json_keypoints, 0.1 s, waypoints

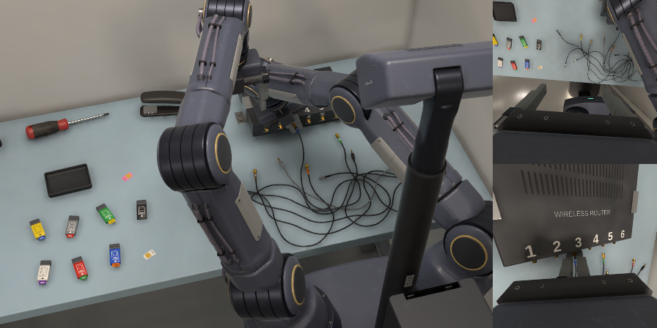R 603 -14 35, 11 -42 -90, 1 -90 43, 7. L 393 184 347, 0 0 -100, 0 -100 0, 110. Camera -687 410 1446, 64 -15 -75, -24 -97 -1
{"right": {"points": [589.8, 36.7, 143.1, 603.3, -1.6, 29.3, 603.5, -26.3, 40.9]}, "left": {"points": [392.9, 183.7, 466.8, 392.7, 118.7, 346.8, 392.6, 248.7, 346.8]}}

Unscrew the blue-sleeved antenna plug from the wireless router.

{"right": {"points": [588.1, 43.8, 138.6, 600.8, -4.8, 29.2, 601.0, -22.5, 39.0]}, "left": {"points": [392.3, 183.8, 466.9, 392.3, 118.8, 346.9, 392.2, 248.8, 346.9]}}
